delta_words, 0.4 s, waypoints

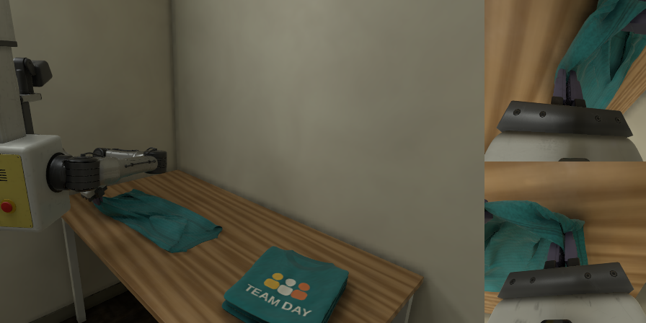R -673 618 1472, -11 96 -25, -77 8 63, 5. L -629 613 1348, -3 91 42, 50 -35 79, 4. Base. Camera 690, 1 29 96, 100 -3 0

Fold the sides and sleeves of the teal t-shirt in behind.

R right 2 up 4 away 20 tipnear 3 cw 1 close 1 L right 11 up 4 away 20 tipaway 2 tipright 2 open 1 B500500500
